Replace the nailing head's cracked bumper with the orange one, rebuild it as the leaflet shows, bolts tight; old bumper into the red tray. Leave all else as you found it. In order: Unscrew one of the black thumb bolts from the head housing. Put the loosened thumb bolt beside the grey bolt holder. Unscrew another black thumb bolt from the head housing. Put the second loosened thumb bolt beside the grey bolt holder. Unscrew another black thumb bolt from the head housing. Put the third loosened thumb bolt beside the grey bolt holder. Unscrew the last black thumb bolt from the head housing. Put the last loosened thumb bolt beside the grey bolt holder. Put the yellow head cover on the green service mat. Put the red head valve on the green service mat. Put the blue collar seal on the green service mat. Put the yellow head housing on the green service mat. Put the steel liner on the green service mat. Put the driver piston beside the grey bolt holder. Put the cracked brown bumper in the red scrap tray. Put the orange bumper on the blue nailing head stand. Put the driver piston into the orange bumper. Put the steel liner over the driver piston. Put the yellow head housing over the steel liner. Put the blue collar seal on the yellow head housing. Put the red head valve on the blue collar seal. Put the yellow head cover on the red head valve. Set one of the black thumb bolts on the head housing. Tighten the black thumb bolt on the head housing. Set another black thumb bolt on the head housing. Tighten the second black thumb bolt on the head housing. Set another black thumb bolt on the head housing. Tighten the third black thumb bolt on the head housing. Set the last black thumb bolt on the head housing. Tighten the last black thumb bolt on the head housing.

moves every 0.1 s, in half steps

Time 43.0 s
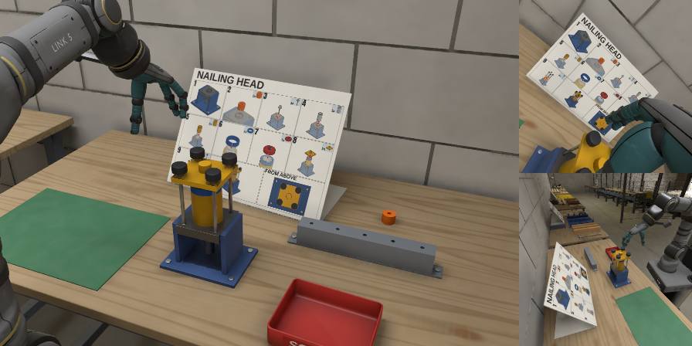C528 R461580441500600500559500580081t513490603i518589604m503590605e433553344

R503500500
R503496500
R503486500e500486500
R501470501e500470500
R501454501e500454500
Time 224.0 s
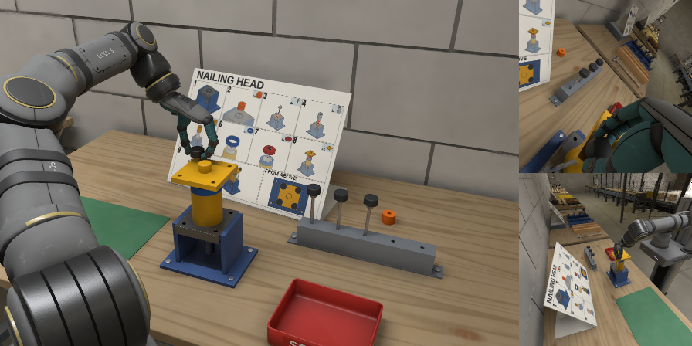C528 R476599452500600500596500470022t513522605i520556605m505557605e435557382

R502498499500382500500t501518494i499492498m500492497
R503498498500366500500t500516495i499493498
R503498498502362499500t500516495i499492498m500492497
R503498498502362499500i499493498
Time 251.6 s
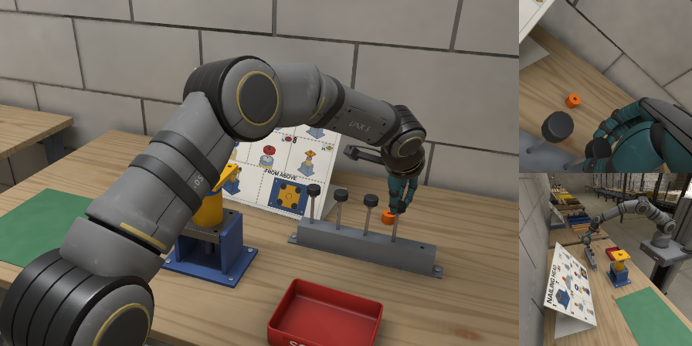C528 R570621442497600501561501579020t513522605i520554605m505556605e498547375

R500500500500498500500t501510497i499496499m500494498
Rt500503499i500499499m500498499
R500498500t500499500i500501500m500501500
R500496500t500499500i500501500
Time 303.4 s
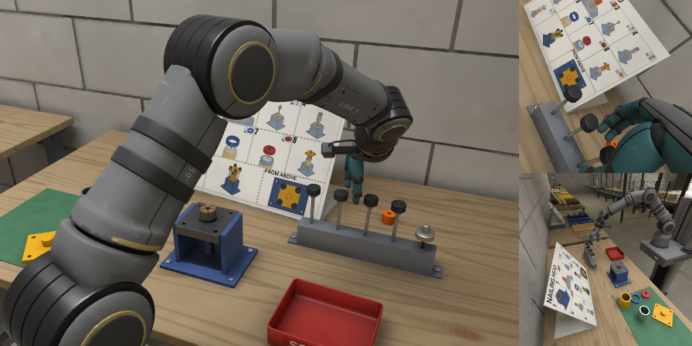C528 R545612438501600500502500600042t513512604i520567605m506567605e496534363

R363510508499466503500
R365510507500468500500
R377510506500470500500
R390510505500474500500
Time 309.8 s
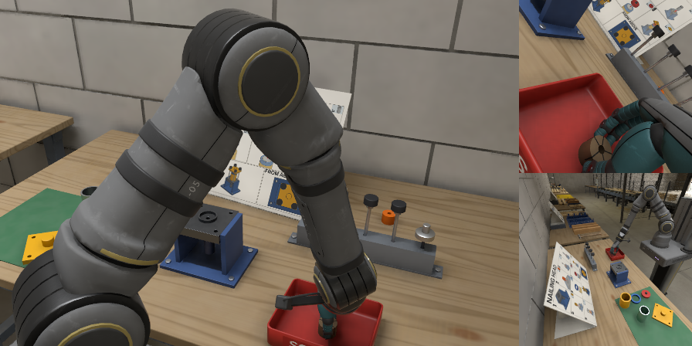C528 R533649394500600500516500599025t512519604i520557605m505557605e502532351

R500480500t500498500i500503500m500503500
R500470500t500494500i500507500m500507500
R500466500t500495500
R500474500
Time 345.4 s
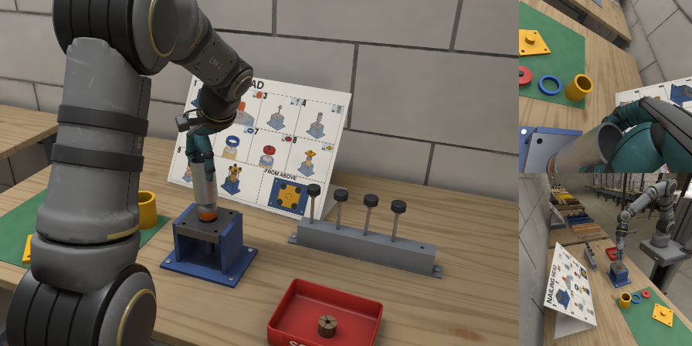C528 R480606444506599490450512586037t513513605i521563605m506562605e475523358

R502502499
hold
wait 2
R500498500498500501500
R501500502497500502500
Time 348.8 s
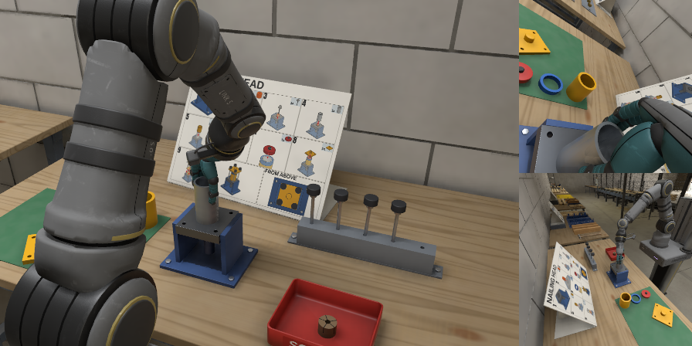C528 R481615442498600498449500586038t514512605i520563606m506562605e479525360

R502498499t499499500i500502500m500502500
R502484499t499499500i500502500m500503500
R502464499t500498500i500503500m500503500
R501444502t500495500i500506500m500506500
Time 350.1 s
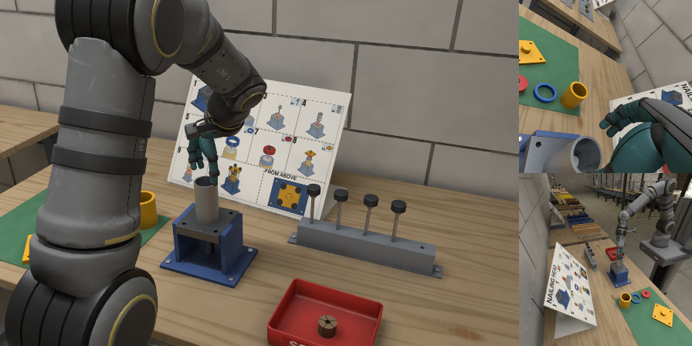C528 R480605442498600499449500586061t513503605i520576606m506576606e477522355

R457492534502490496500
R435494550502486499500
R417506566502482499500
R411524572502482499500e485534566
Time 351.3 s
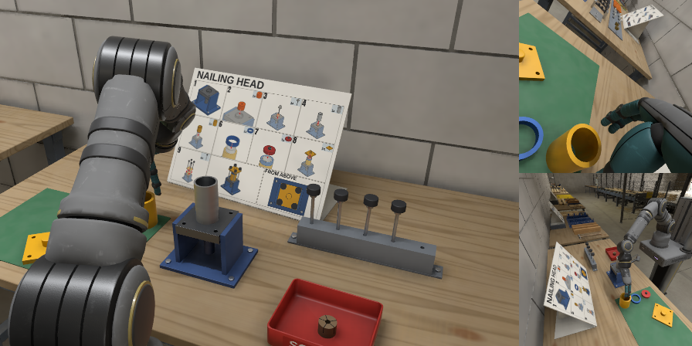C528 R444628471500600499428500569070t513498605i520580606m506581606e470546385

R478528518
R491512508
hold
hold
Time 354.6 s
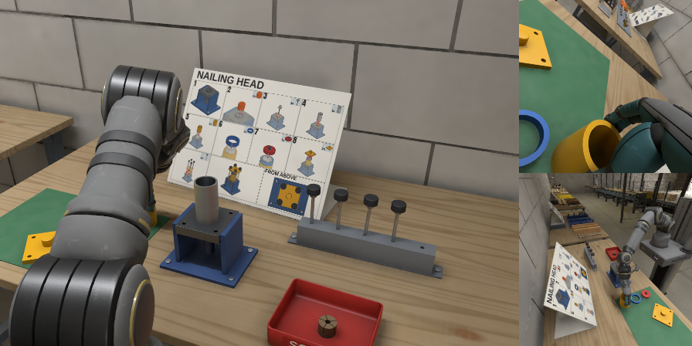C528 R441639473500600499426501567051t513507605i520570606m506570605e470554390

R519426486500504500500
R533408474499508498500
R549400462498512497500
R561398455495514496500
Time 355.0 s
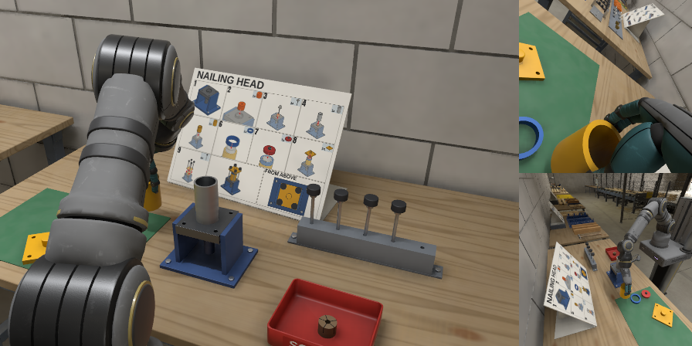C528 R445626470501600499429501570051t513507605i520570606m506570605e471544384

R567402449495514496500
R569402448495514496500e498432433
R569402448495516496500
R570402449493516497500
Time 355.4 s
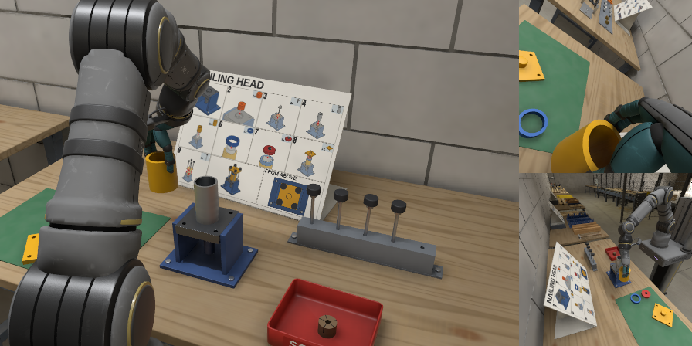C528 R458608460504600497436505577051t513507605i520570606m506570605e471531372

R571404448493516497500
R573412447493516497500
R579434441492518495500
R581462437492518495500
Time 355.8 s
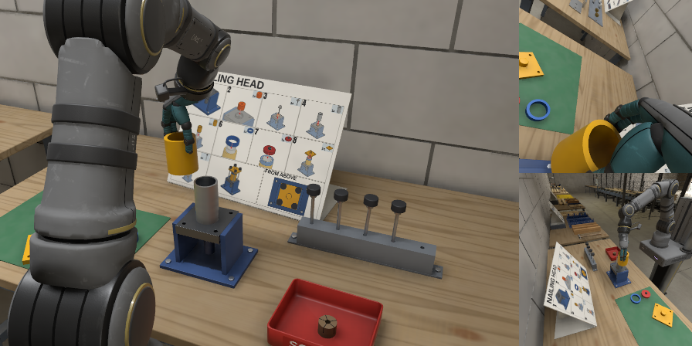C528 R470594450505600493444509583051t513507605i520570606m506570605e472524361

R572490445493516497500
R556504461496512498500
R531506478
R514502492497502499500
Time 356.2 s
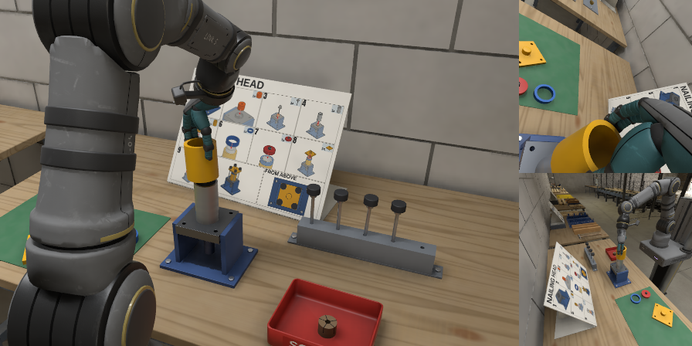C528 R479594444506599490450511586051t513507605i520570606m506570605e473521355

hold
hold
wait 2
R502500499
R503504501
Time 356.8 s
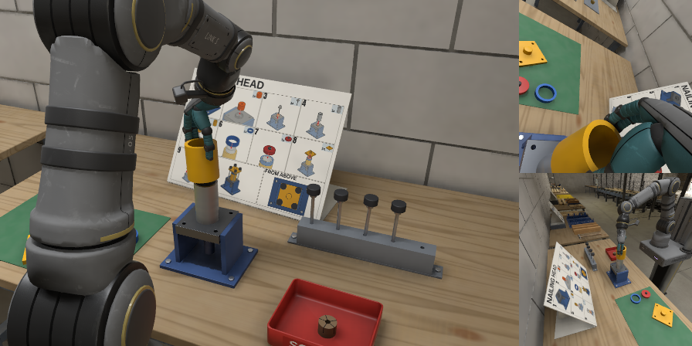C528 R479594443506599490450512586051t513507605i520570606m506570605e473522355

R504508502501500497500
R502510503
R501510502
R502506496
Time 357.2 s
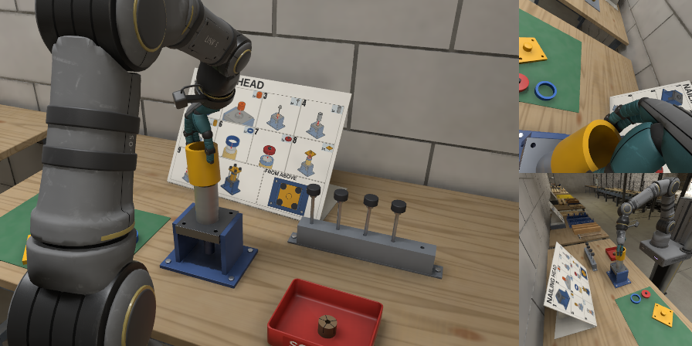C528 R479596444507599490450512586051t513507605i520570606m506570605e473522356

R506504491
R507502489504500502500
R507504489509500506500
R506504491513500509500
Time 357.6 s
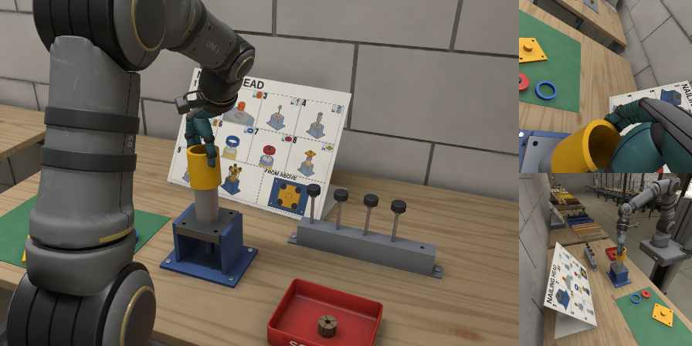C528 R480597442505600493450509586051t513507605i520570606m506570605e473521355

R506506494515500509500
R504506495514500508500
R503508498
R503508498
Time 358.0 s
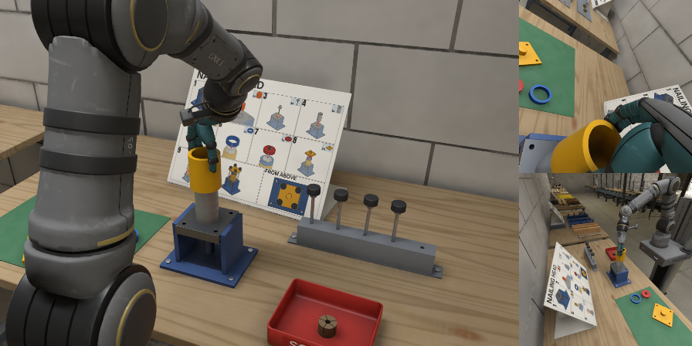C528 R481599442501600500449500586051t513507605i520570606m506570605e474521352

hold
hold
hold
R500512500
R500528500
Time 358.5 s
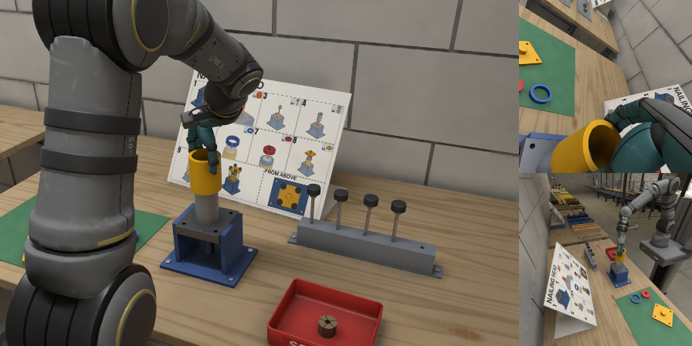C528 R481600442501600500450500586051t513507605i520570606m506570605e474521353

R502548499m499488497
R503560501
R503564498
R502562499
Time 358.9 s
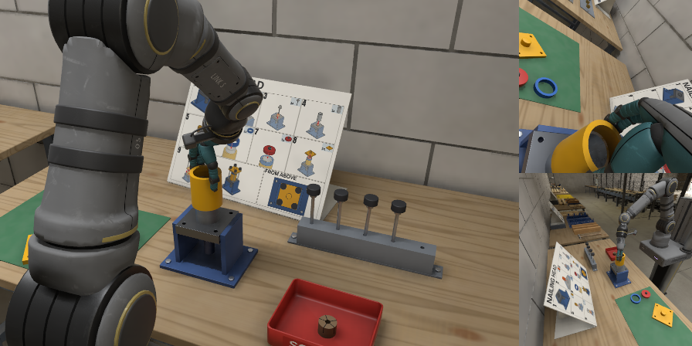C528 R481609442501600500449500586051t513507605i520570606m505570605e476522357

R502548499
R502534499
hold
hold
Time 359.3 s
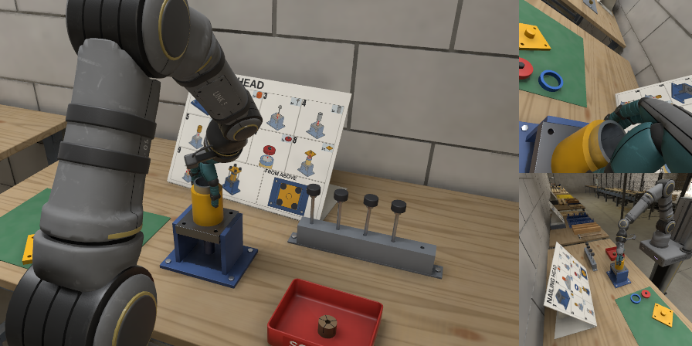C528 R481616442501600500449500586051t513507605i520570606m505570605e477524360

R500500500
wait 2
Rt500512499i500494500m500494499
R501500502500498500500t500501500i500501500m500500501
Rt500499500m500501500
R502498499t500499500i500502500m500502500
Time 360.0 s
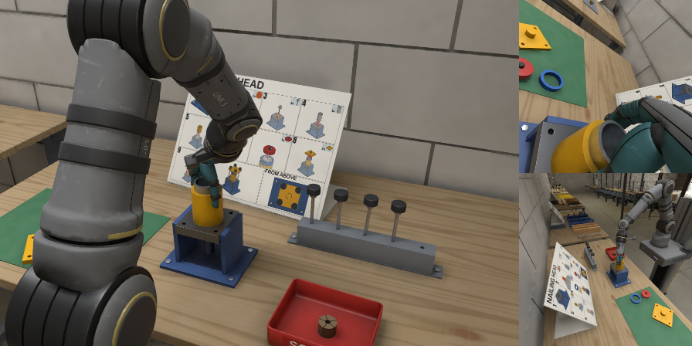C528 R481616442501600500449500586054t513505605i520571606m505571606e477524360

R502488499t500499500i500502500m500502499
R502474499t500498500i500503500m500503500
R500460500t500494500i500507500m500507500
R500452500t500495500
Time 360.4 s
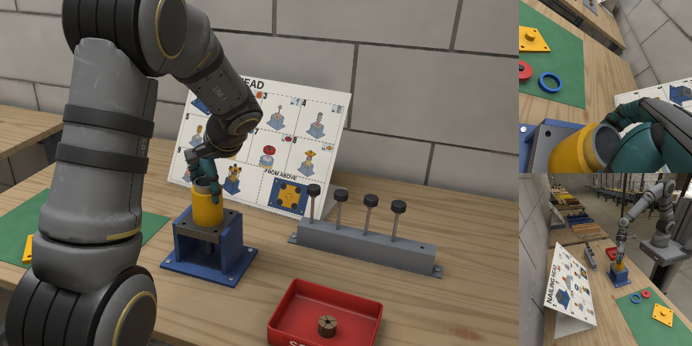C528 R481613442501600500449500586060t513502605i520575606m505575605e477523358

R503464501t500497500
R503480501
hold
hold
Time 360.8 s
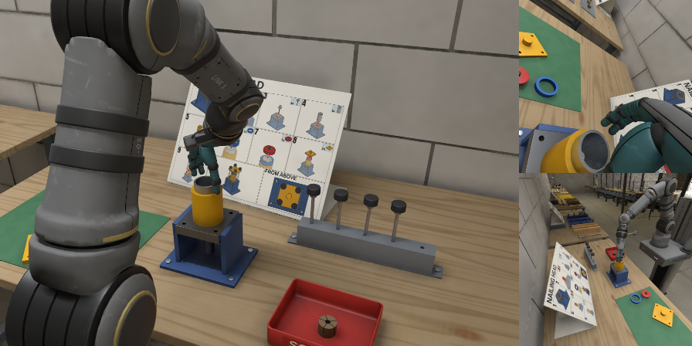C528 R481608442501600500449501586067t513499605i520579606m505579605e476522356

hold
hold
R500500500
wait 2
R498478501t500499500i500501500m501502500
R495458503499498503500
R469452510499492503500
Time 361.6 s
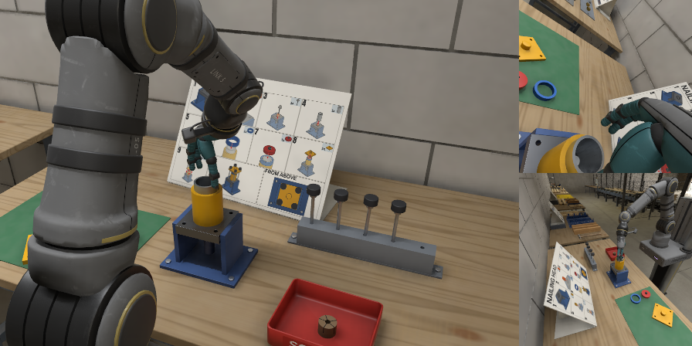C528 R480604442501600500448500586069t513498605i520580606m506580605e475522355

R441464518499486503500
R409494528500480500500
R394524534500476500500
R392556535500476500500
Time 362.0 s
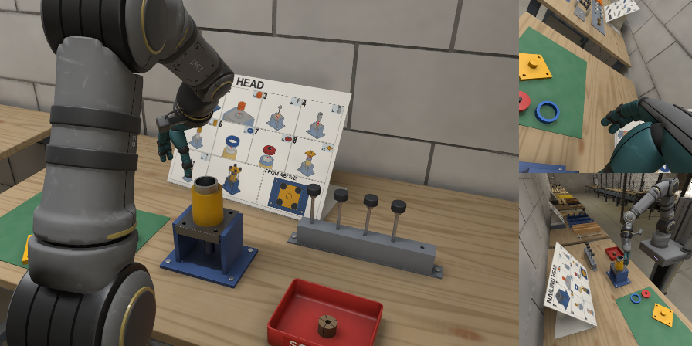C528 R465604447500600500438500579070t513498605i520580606m506581605e473523357

R399578530500476500500
R407592528501478502500
R412598525501480502500
R414602525501480502500e486554572
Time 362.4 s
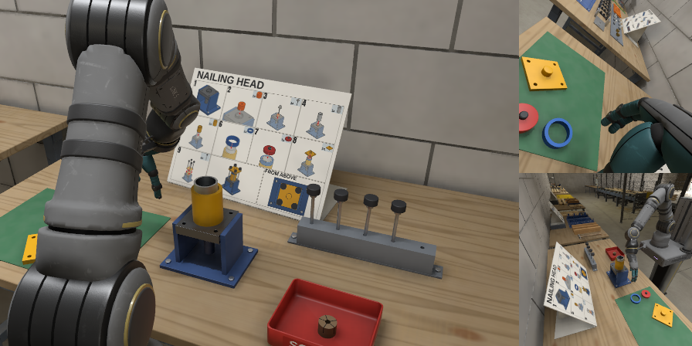C528 R448620452500600499429500570070t513498605i520580606m506581605e472529369

R417602526502480499500
R427604522502482499500
R439604519503486501500
R462590512501492502500
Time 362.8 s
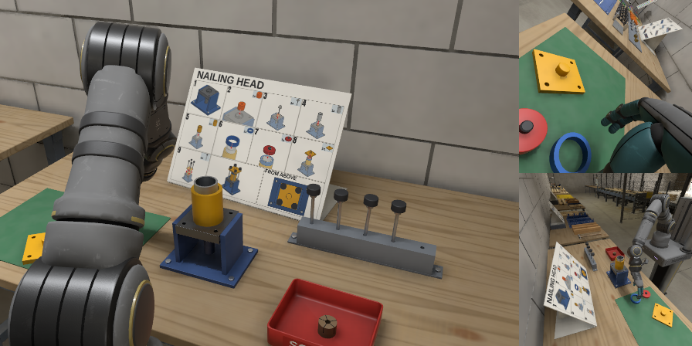C528 R435638456500600500422501562070t513498605i520580606m506581605e469540381

R483570506
R497540502
hold
hold
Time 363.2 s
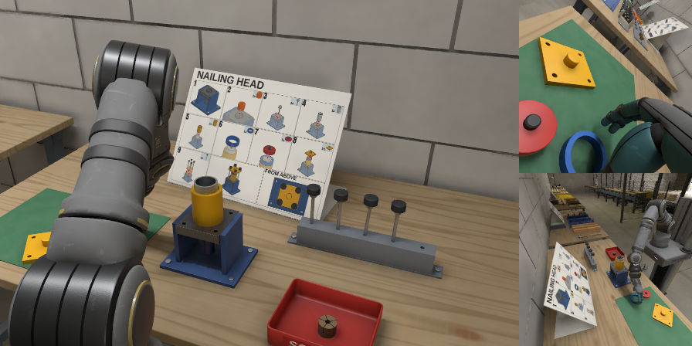C528 R434645456500600500421500562070t513498605i520580606m506581605e470546385

R502500499
hold
R502502499t500502500i500498500m500497500
R502510499t500505500i500496500m500495500
R502520499
R502528499t500504500i500496500m500495500
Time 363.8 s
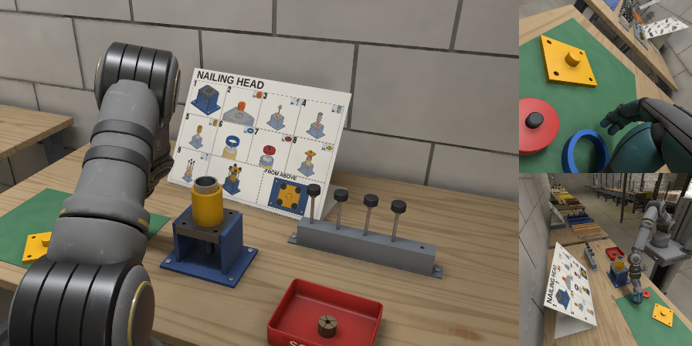C528 R434647456500600500421500562062t513502605i520577606m506577605e470547386

R501528502t500504500i500496500m500495500
R500520500t500504500i500496500m500495500
R501510502t500504500i500496500m500495500
Rt500499500i500496500m500495500
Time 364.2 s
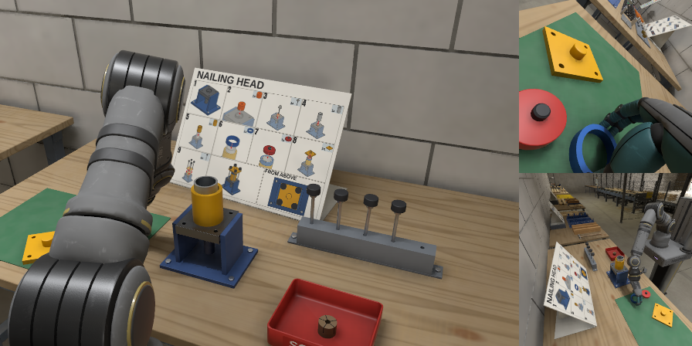C528 R434651456500600500421500562055t513505605i520573606m506572605e471550388

Ri500496500m499500500
R502500499t500501500i500501500m500499500
Rt500510500i499498500m500497500
Rt501518499i499495500m500493499
Rt501521498i499491499m500490498
Ri499491499
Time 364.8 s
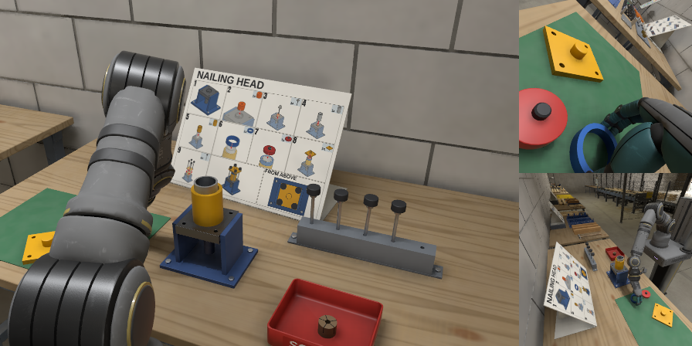C528 R434651456500600500421500562052t513507605i520571606m505571605e471550388

R502496499t501520498i499489499m500489498
R502478499
R502456499
R508424497500502500500
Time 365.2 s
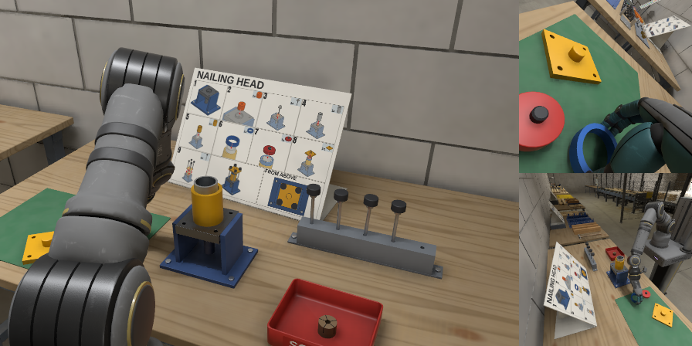C528 R434648456500600500421500562051t513507605i520571605m505570605e471548386

R516404495499504498500
R538392488498508497500
R559392482498512497500
R576396478495518496500
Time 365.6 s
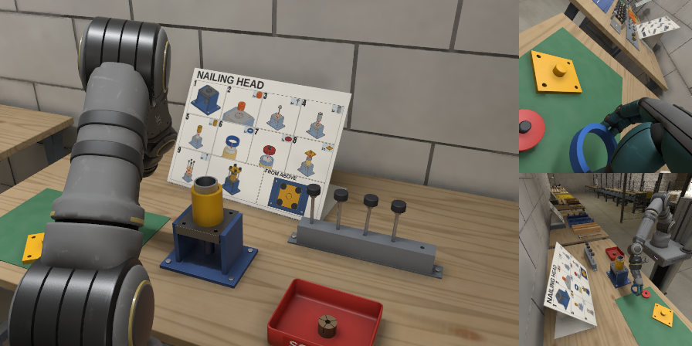C528 R437633455501600500423501564051t513507605i520570605m505570605e470537378

R584400476495520496500
R584402476495520496500
R584402476495520496500
R581406478495518496500
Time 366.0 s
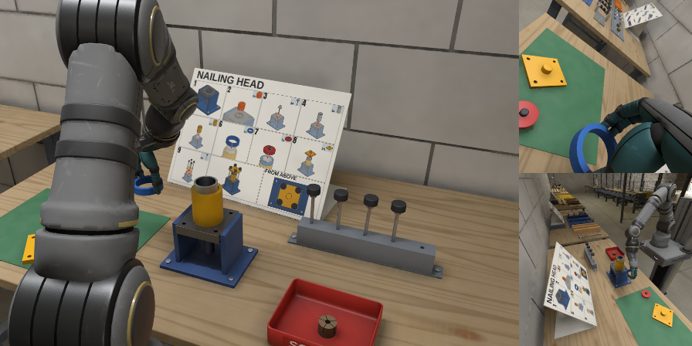C528 R453614450503600497432504573051t513507605i520570605m505570605e470527366

R577416480495518496500
R568442481493516497500
R560470483493514497500
R568494481493516497500
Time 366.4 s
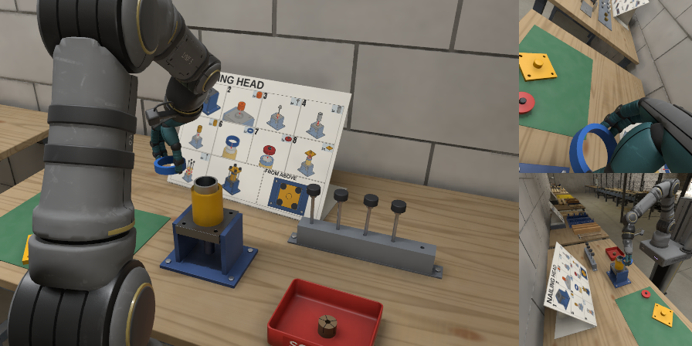C528 R465602447505600494440508580051t513507605i520570605m505570605e471523359

R581508478495518496500
R579512476495518496500
R565512480496514498500
R540508489
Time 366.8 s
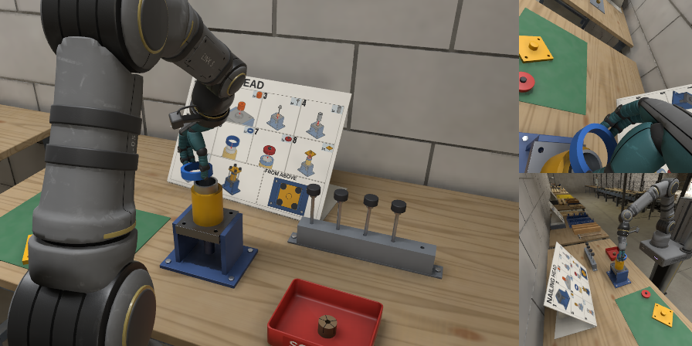C528 R478604443506599490448511585051t513507605i520570605m505570605e473523358

R518504496499504498500
Rt500520497
hold
hold
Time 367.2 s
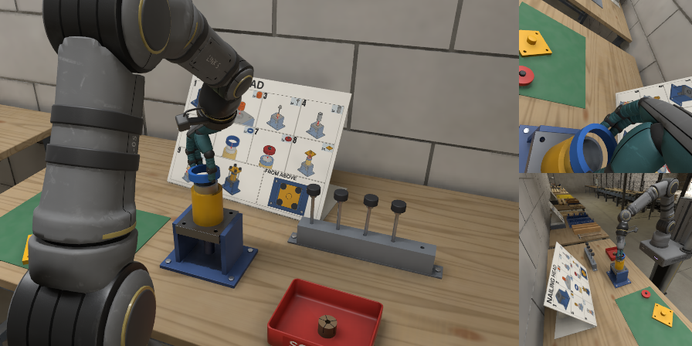C528 R480605443506599490450512586051t512507604i520570605m505570605e473523358

R502502499498500501500
R501506502
R501508502
R501510502
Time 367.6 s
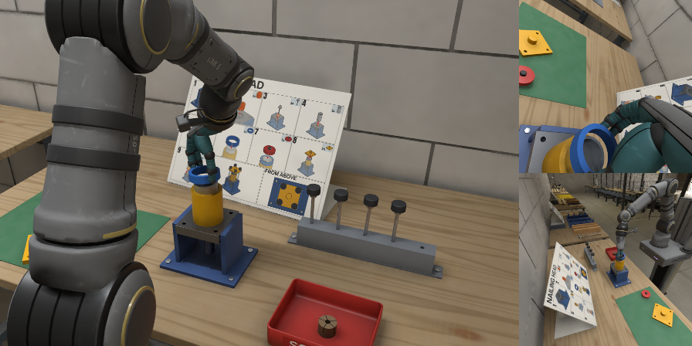C528 R480605443506599489450513586051t512507604i520570605m505570605e474523358

R503508498
R506506494
R506504491
R506504491505500504500
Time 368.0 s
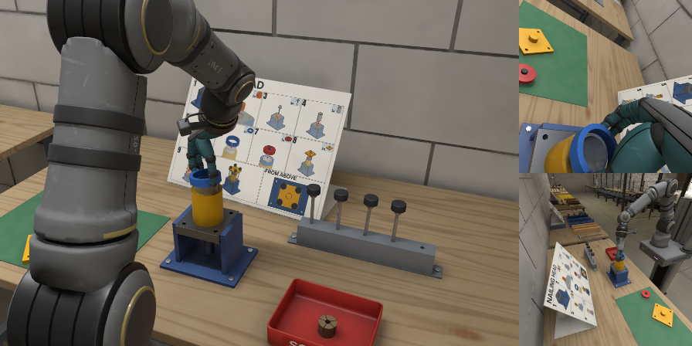C528 R480607442506599489450512586051t512507604i520570605m505570605e474523358

R504506495511500507500
R502508496515500509500
R502508499515500509500
R502510499511500507500
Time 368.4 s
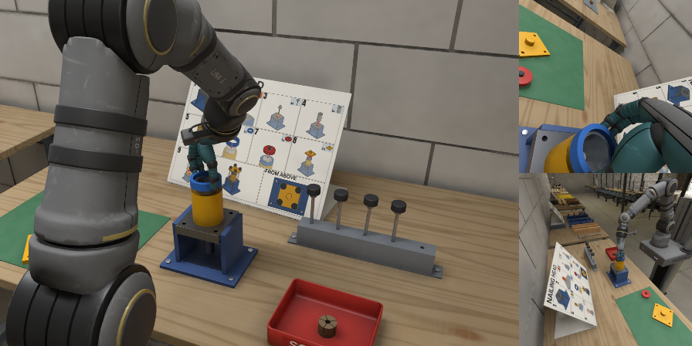C528 R481608441501600496450504586051t512507604i520570605m505570605e475522357

R501512502
R503514501
R500510500e495502508
hold
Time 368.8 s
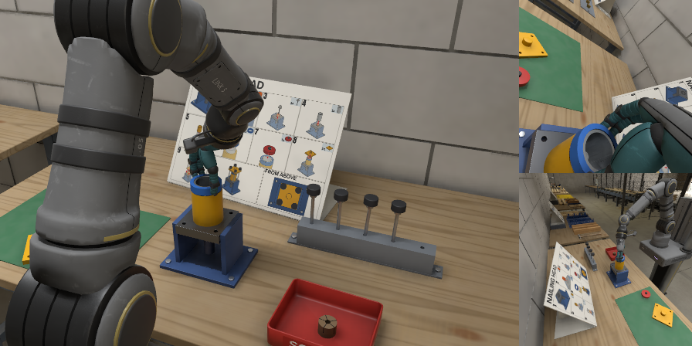C528 R481610442500600499450501586051t512507604i520570605m505570605e476523357

R500502500
hold
hold
Rt501514499i500493500m500493499
R503500501500498500500t500504500i500498500m500498500
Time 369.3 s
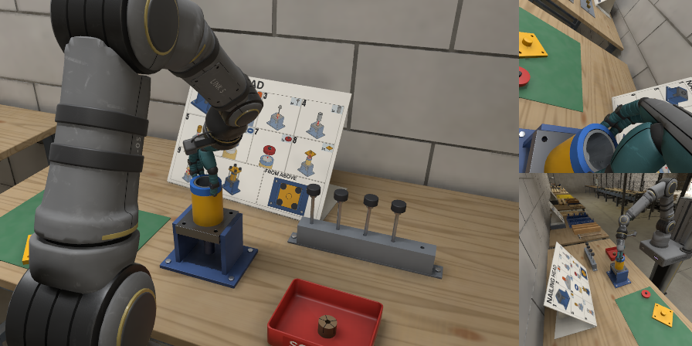C528 R480610442500600499450500586051t512506604i520571605m505570605e475523358

Rt500499500i500501500m500501500
R500498500t500499500i500501500m500501500
R500492500t500499500i500502500m500502500
R500482500t500498500i500503500m500502500
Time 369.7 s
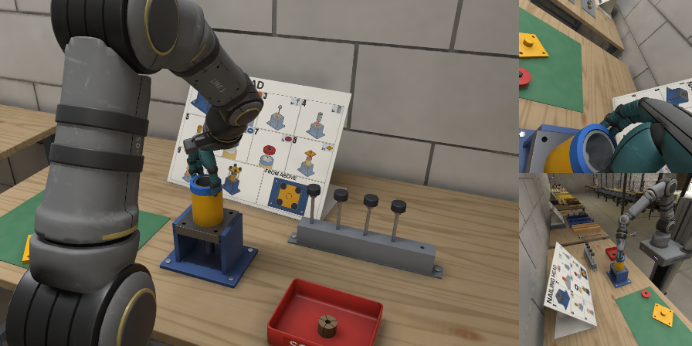C528 R480610442500600499449500586056t512504604i520572605m505572605e475523357

R503472501t500494500i500506500m500506500
R503468501i500506500m500506500
R503476501t501497500
hold
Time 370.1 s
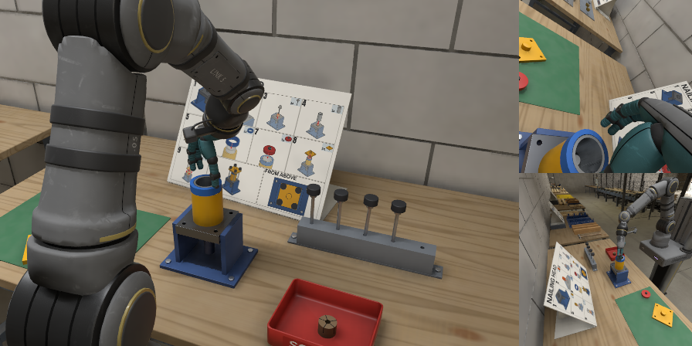C528 R481605442500600499449500586067t512499604i520579605m505578605e474522356

hold
hold
R483496499500496500500t500501500
R461492498502490499500i500499500m500499500
R426488495502482499500t500501500
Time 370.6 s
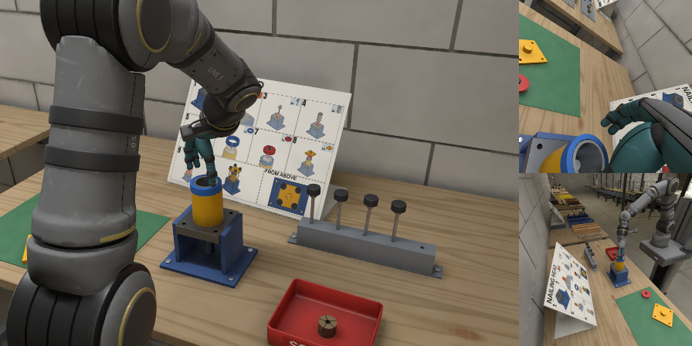C528 R478604442500600500447500585066t513500604i520579605m505578605e474521355

R404486494500476500500t500501500
R405488496500476500500
R420498496500478500500
R432526498501482502500
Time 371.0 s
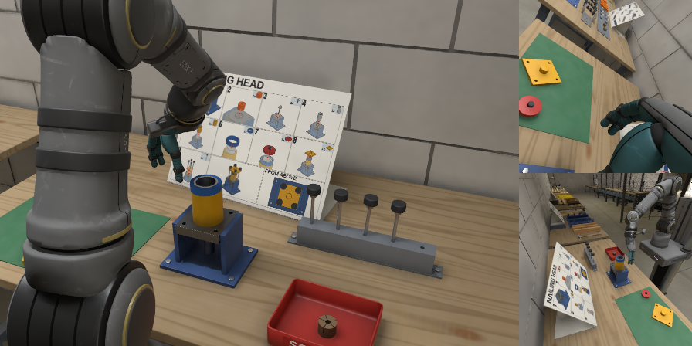C528 R462603441501600500436500577064t513501604i520578605m505578605e471521353

R434554496499482503500
R427582496498482501500
R420596496500480500500
R414604495500478500500
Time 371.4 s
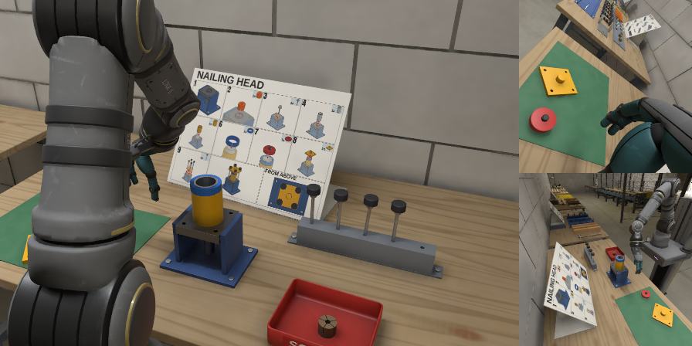C528 R450615440500600500428501569064t513501604i520578605m505578605e470523360

R414606495501478502500
R414606495501478502500
R417602495501480502500
R429584495500482500500
